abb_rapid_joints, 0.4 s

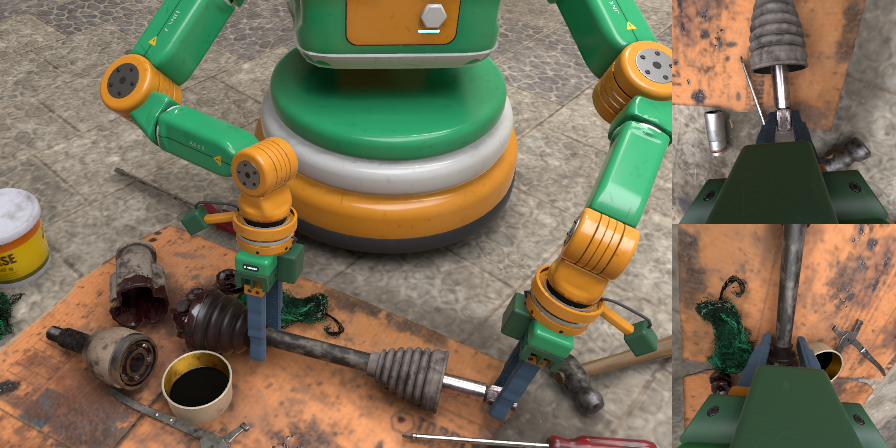R joints 38 41 -61 105 41 -87 -18, 366 -169 42, 19 -6 -98, 93 -30 20, 38. L joints 64 21 -82 51 83 -63 -82, 454 100 38, 7 -25 -97, -94 31 -14, 22. Torso joints 54. Camera 860 -92 655, -75 1 -66, 2 100 0
T_ROB_R: MoveAbsJ [38.0,40.7,-60.9,105.1,40.9,-86.6,-17.7], vmax, fine, tool0;
T_ROB_R: g_MoveTo 37.7;
T_ROB_L: MoveAbsJ [64.4,20.6,-82.4,51.1,83.2,-63.2,-81.5], vmax, fine, tool0;
T_ROB_L: g_MoveTo 22.0;
Set_torso [53.8];

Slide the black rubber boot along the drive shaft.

T_ROB_R: MoveAbsJ [38.0,40.6,-60.9,104.8,41.0,-86.6,-17.9], vmax, fine, tool0;
T_ROB_R: g_MoveTo 0.0;
T_ROB_L: MoveAbsJ [64.6,21.0,-82.5,51.8,82.8,-63.1,-80.7], vmax, fine, tool0;
T_ROB_L: g_MoveTo 0.1;
